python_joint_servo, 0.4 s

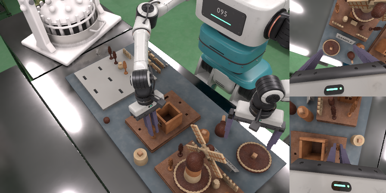R joints 90 -4 -104 47 -73 71 -38, 562 74 83, 1 21 -98, 100 -4 0, 14. L joints 107 76 -99 117 -83 95 -109, 380 360 181, 0 1 -100, 50 -86 -1, 128. Torso joints 361. Base. Camera 910 545 997, -36 -53 -77, -78 62 -6
right.servo_j([1.579, -0.078, -1.812, 0.828, -1.268, 1.232, -0.670])
right.gripper.move(0.014)
left.servo_j([1.870, 1.329, -1.727, 2.035, -1.449, 1.664, -1.909])
left.gripper.move(0.128)
torso.move(0.361)
base.move(0.000, 0.000, 0.000)

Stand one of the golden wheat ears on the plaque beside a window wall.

right.servo_j([1.576, -0.079, -1.813, 0.827, -1.269, 1.228, -0.670])
right.gripper.move(0.029)
